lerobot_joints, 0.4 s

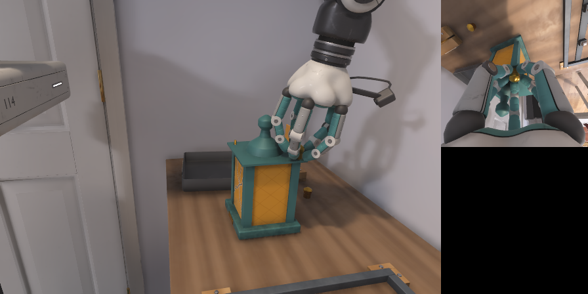R joints 7 39 94 9 57 156, 597 -32 174, -15 15 -98, -97 -21 12, 23, tips 0 -19 147, 19 -6 147, 11 16 147, -12 16 147, -19 -6 146. Torso joints 768. Base. Camera 369 -463 342, 19 92 -34, 98 -19 1
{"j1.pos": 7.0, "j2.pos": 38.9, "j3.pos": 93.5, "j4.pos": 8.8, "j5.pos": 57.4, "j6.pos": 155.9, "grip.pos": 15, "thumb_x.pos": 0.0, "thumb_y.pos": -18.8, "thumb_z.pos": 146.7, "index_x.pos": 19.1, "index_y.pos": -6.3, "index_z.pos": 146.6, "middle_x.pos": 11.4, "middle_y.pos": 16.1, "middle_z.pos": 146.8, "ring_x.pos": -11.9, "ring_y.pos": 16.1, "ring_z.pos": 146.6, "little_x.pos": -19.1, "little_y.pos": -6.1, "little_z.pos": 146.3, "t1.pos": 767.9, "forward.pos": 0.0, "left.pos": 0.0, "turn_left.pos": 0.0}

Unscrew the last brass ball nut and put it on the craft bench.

{"j1.pos": 6.9, "j2.pos": 38.8, "j3.pos": 93.8, "j4.pos": 8.9, "j5.pos": 57.1, "j6.pos": 167.8, "grip.pos": 2, "thumb_x.pos": 0.0, "thumb_y.pos": -17.3, "thumb_z.pos": 146.2, "index_x.pos": 14.6, "index_y.pos": -4.6, "index_z.pos": 146.4, "middle_x.pos": 10.4, "middle_y.pos": 13.7, "middle_z.pos": 146.9, "ring_x.pos": -8.9, "ring_y.pos": 12.0, "ring_z.pos": 146.2, "little_x.pos": -13.0, "little_y.pos": -4.5, "little_z.pos": 146.3, "t1.pos": 767.9, "forward.pos": 0.0, "left.pos": 0.0, "turn_left.pos": 0.0}
